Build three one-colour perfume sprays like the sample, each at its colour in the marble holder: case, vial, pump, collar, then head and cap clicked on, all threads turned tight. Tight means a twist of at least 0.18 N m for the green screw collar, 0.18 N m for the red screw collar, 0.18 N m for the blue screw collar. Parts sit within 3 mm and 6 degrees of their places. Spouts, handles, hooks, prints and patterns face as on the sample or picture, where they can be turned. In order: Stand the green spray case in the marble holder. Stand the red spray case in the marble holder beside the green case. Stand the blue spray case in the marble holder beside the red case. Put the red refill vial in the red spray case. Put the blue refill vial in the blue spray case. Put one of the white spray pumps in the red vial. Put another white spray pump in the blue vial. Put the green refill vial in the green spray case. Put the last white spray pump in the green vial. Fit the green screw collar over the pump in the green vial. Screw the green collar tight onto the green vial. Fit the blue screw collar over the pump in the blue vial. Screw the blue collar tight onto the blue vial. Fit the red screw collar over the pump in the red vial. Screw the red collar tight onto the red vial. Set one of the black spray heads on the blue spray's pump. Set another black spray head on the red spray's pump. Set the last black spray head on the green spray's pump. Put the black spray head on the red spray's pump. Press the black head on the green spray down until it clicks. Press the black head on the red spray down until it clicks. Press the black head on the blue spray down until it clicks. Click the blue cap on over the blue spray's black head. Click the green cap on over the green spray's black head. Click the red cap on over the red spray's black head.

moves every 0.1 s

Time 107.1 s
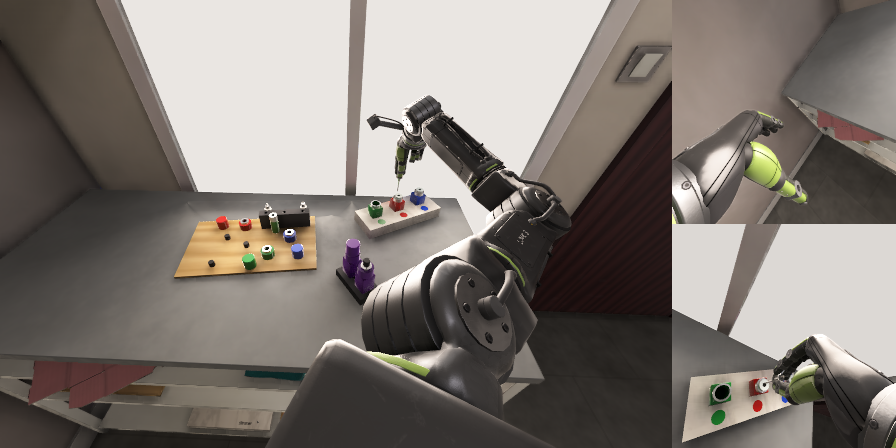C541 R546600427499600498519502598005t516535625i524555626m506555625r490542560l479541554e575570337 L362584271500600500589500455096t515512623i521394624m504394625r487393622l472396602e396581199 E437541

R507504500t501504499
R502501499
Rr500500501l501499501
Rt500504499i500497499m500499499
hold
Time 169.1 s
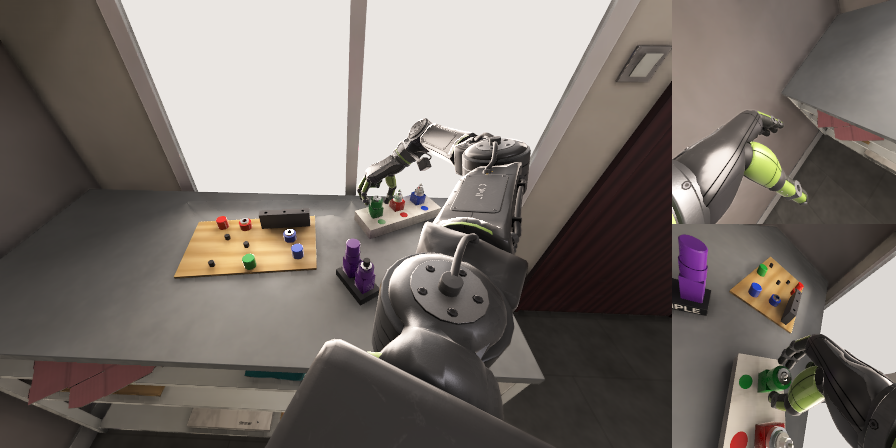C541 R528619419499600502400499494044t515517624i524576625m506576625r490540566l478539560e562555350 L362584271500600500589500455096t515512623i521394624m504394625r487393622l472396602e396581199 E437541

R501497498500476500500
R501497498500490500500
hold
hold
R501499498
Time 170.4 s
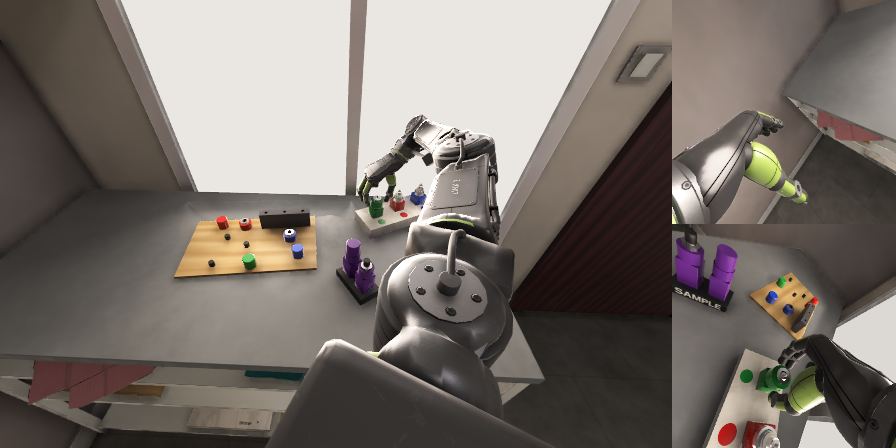C541 R528619419499600502402499479044t515517624i524576625m506576625r490540566l478539560e552555355 L362584271500600500589500455096t515512623i521394624m504394625r487393622l472396602e396581199 E437541

hold
hold
hold
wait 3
R500498497500501500500t500505500i500495500m500495500
R500498497500502500500
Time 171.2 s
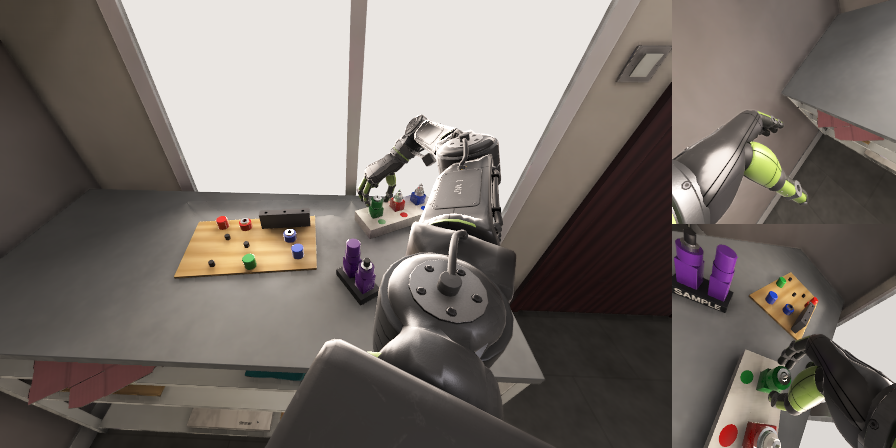C541 R528618419499600501402499480040t515519624i524574625m506574625r490540566l478539560e553555354 L362584271500600500589500455096t515512623i521394624m504394625r487393622l472396602e396581199 E437541

R500498498500502500500t500505500m500495500
R500498498500502500500t500504500i500495500m500495500
R500498498500503500500t500504500m500495500
R500498498501503500500t500501500i500495500m500495500
R500498498501503500500t500503500i500499500m500499500
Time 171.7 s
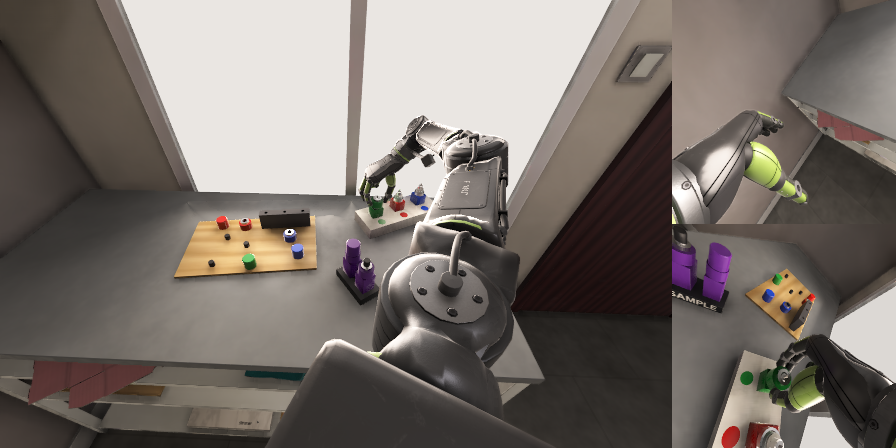C541 R528618419499600502401499485032t515521625i524568626m506568626r490540566l478539560e556555353 L362584271500600500589500455096t515512623i521394624m504394625r487393622l472396602e396581199 E437541

R500499498500505500500t501511498i499496499m500496498r500500498l501500498
R501499498500510500500t501520495i499493498m500493497r500500497
R501499498500518500500t502522494i499491497m500491496l501500497
R500500498500532500500i499490497m500490496r500500497l501500497
R500500498501544500500r500500497
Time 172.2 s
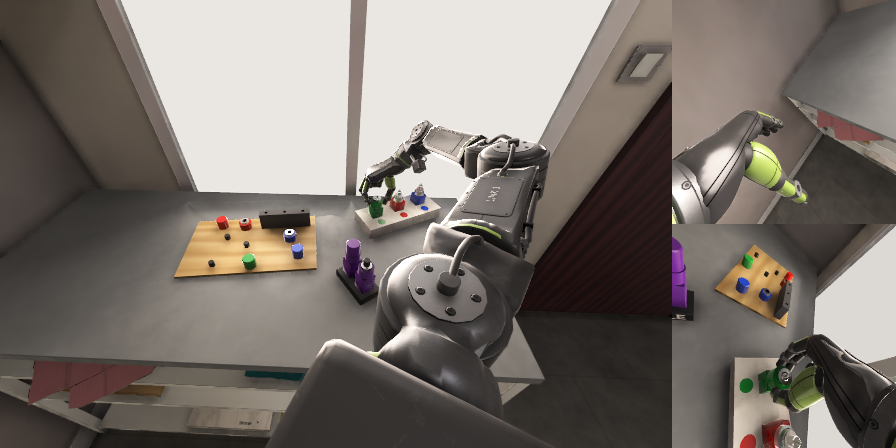C541 R528619419500600501403500524029t514524624i524568625m506568625r490540563l479539556e567554347 L362584271500600500589500455096t515512623i521394624m504394625r487393622l472396602e396581199 E437541

R501499497501544500500l501500498
R501499497501539500500r500500497l500500498
R501499498501536500500
R500499498500531500500t504521495i498490498m499490497r500501497l500500498
R501499498500526500500
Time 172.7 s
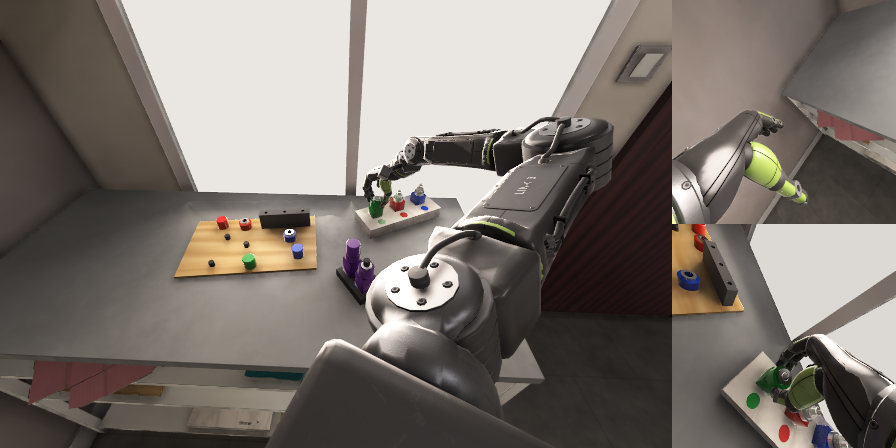C541 R529619419501600502436499577029t514524624i524568625m506568625r490540559l479539554e576543338 L362584271500600500589500455096t515512623i521394624m504394625r487393622l472396602e396581199 E437541

R501500498500524500500r500501498l500501498
R501500497500523500500
R500500497499523500500e491486504
R500501497499525500500t502519494i498488497r500501499l500501499e499503502
R500501498500527500500e503514502
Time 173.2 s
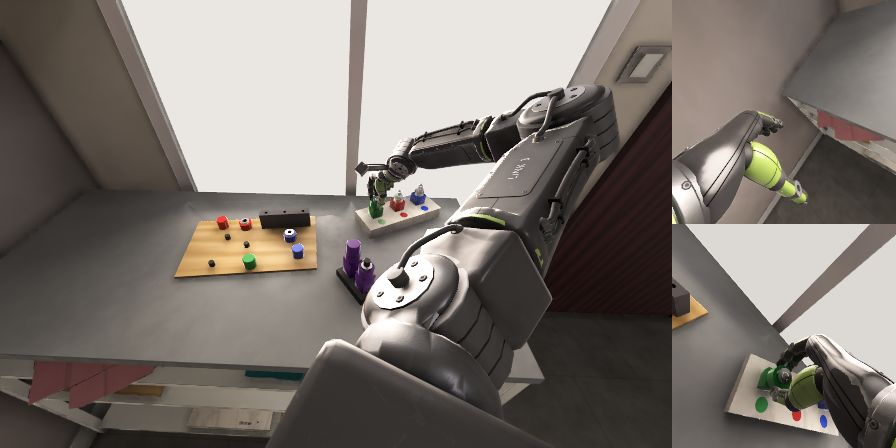C541 R529619419502600501476499597029t516525624i524569625m505569625r490541557l478541552e572534339 L362584271500600500589500455096t515512623i521394624m504394625r487393622l472396602e396581199 E437541

R501501499500527500500e502519504
R501500499500532500500r500501499l500501499
R501500499499543500500
R500500499499551499500
R500500499500554499500
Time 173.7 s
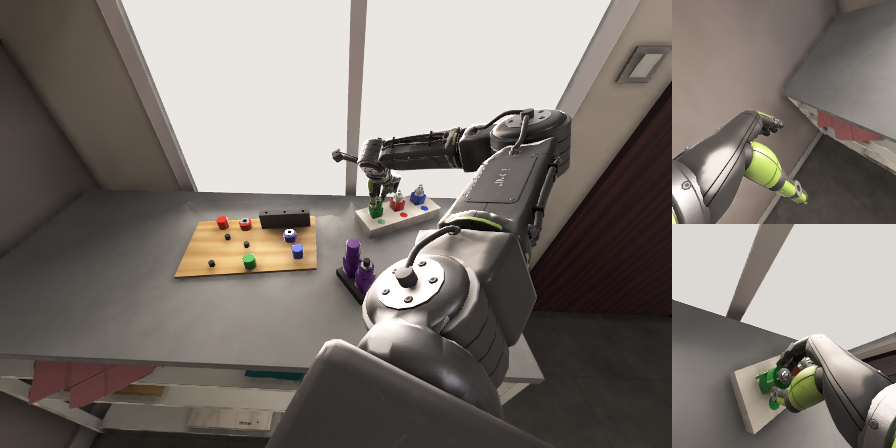C541 R529619419502600500554499584029t516524624i524569625m505568625r490542556l478542551e568542345 L362584271500600500589500455096t515512623i521394624m504394625r487393622l472396602e396581199 E437541

R501499499500554499500
R501499499500553500500
R500499499500553500500
R500499499500553499500
R500498498500543499500
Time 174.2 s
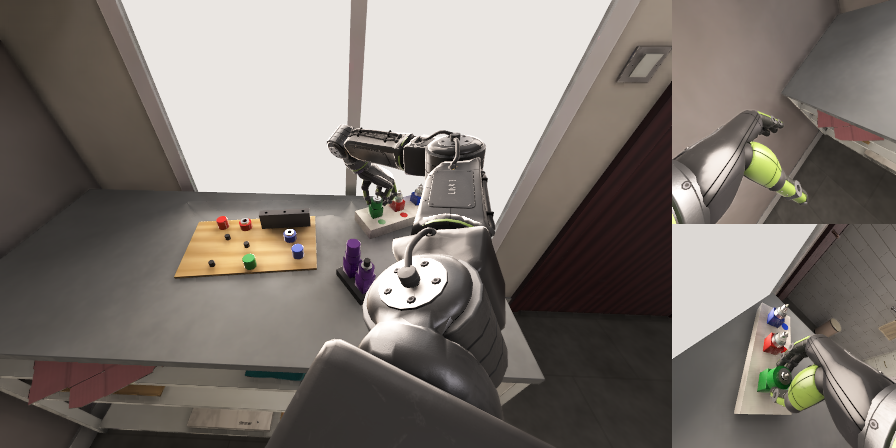C541 R529620418501600498600499500029t516524624i524568625m505568625r490542556l478542551e548556357 L362584271500600500589500455096t515512623i521394624m504394625r487393622l472396602e396581199 E437541

R500498498500522499500t501521494i499490497
hold
hold
hold
hold
hold
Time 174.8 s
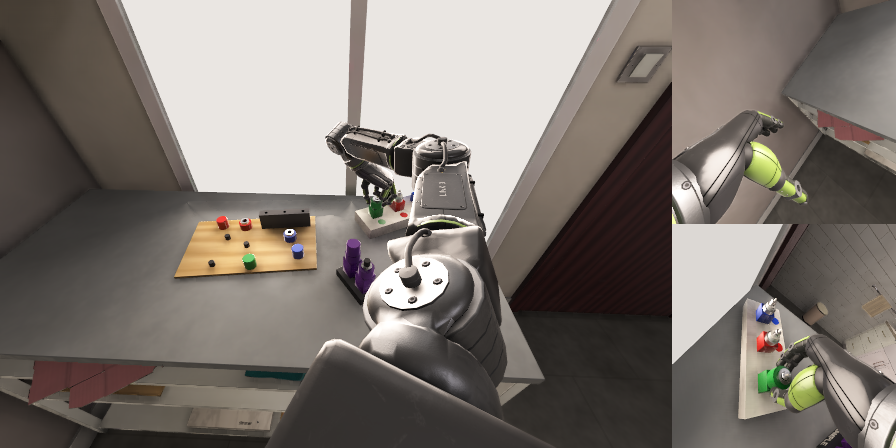C541 R529619418501600498599499489029t515524624i524568625m505568625r490542556l478542551e544559358 L362584271500600500589500455096t515512623i521394624m504394625r487393622l472396602e396581198 E437541

R501498500
hold
hold
hold
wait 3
R501498498501499500500t501510498i499495499m500495499
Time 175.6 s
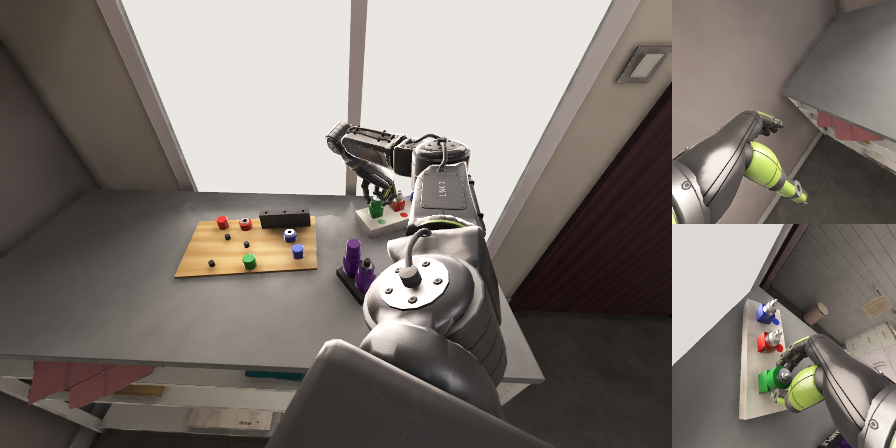C541 R529619418501600498599499489029t515524624i524568625m505568625r490542556l478542551e543559358 L362584271500600500589500455096t515512623i521394624m504394625r487393622l472396602e396581198 E437541

R500498498501498500500t500501500i500499500m500499500
R500498498500498500500t500498500i500502500m500502500
R500498499500494500500t500496500i500504500m500504500
R501499499500477500500t500494500i500507500m500508500r500499502l500499501
R501499499499460501500i500506500r500497503l501497503
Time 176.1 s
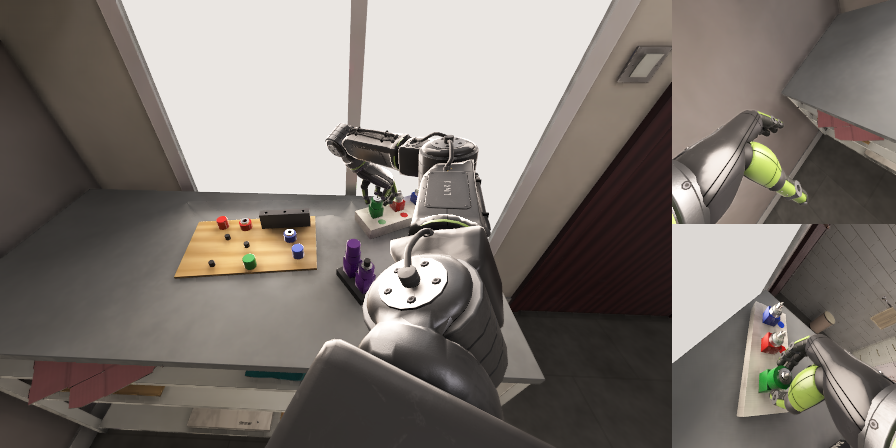C541 R529620419501600499600499507037t515520624i524572625m505572626r490542556l478542551e548557357 L362584271500600500589500455096t515512623i521394624m504394625r487393622l472396602e397581198 E437541

R501498498499453501500t500497500m501504500r500498506l500499504
R501498497500450500500r500499504l501498505e537479481
R501499497500450500500t500501500r500500503l501499506
R500499498499451501500r500500502l501499504
R500499499499451501500r500500502
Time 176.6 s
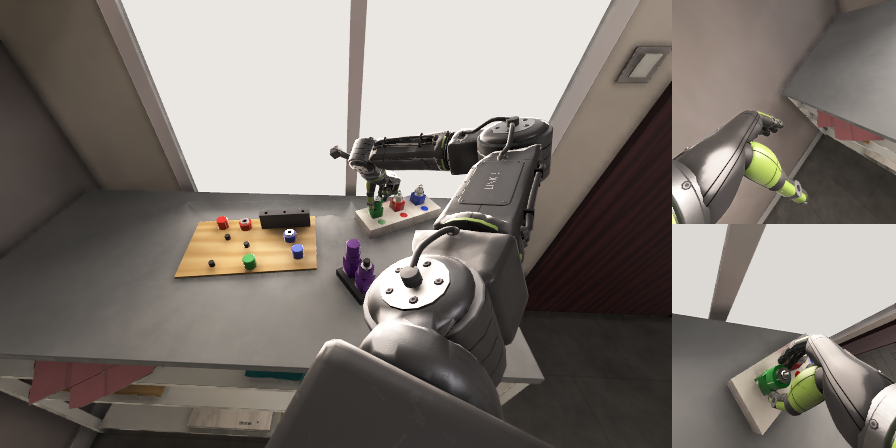C541 R529620419502600499554499584044t515517624i524576625m506576626r490540562l479539558e566545347 L362584271500600500589500455096t515512623i521394624m504394625r487393622l472396602e396581199 E437541

R500498499500451501500r500500502l500500501
R500498498500456501500r500500502l500500501
R500498498500462501500r500500502
R501499499500466501500r500500502e499483496
R501498500500471501500
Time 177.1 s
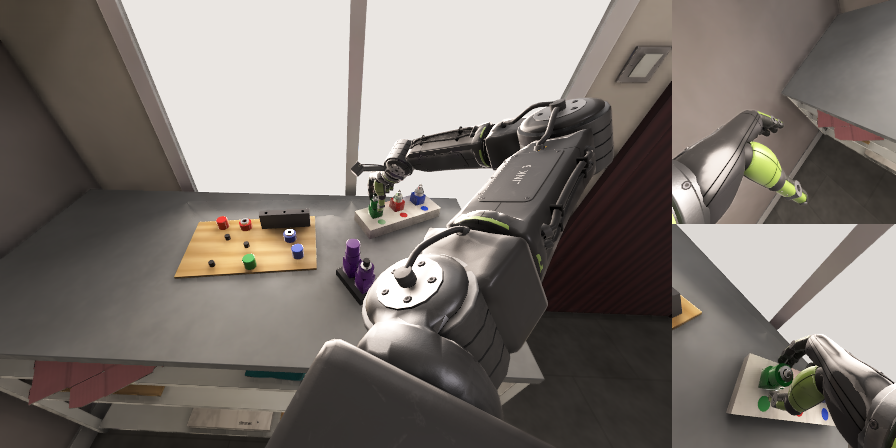C541 R529620418502600500477500597044t515517624i524576625m506576626r490540565l479539559e573536339 L362584271500600500589500455096t515512623i521394624m504394625r487393622l472396602e396581199 E437541

R500497501501476501500
R500497501501477500500
R500498500501476500500
R500498499500473500500
R499498499500470500500
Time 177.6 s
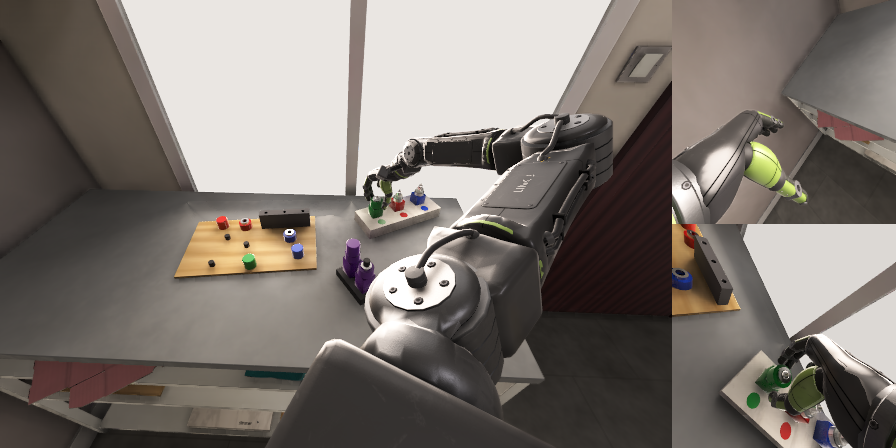C541 R529619419501600501436500576044t515517624i524576625m506576626r490540566l479539559e576543338 L362584271500600500589500455096t515512623i521394624m504394625r487393622l472396602e396581199 E437541

R498499499500468500500
R499499499500464500500
R500498499500457500500
R500498500500456500500
R499498499500460500500
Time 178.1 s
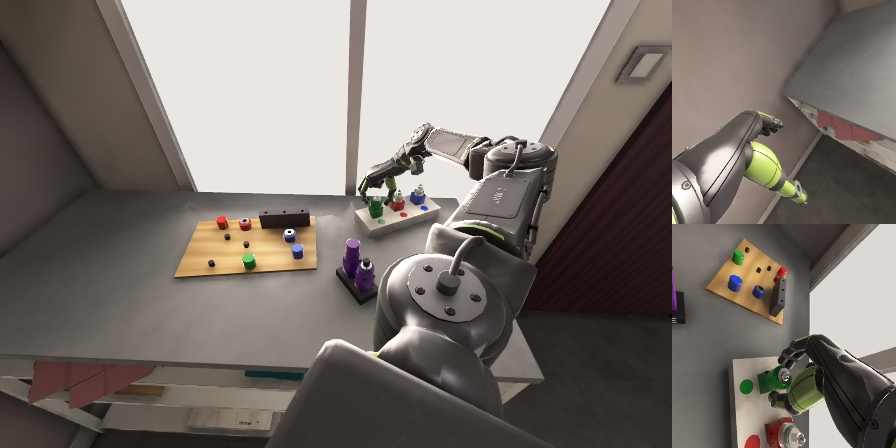C541 R528619419499600502401499515044t515517624i524576625m506576626r490540566l479539559e566554347 L362584271500600500589500455096t515512623i521394624m504394625r487393622l472396602e396581199 E437541

R500498498500464500500
R501497498500476500500
hold
R502498498
hold
